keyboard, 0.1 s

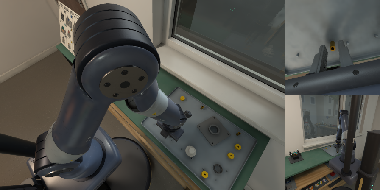R 76 658 172, 0 100 0, 73 0 -69, 24. Base. Camera 691, -6 86 51, 100 7 0

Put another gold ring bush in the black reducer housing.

> x24
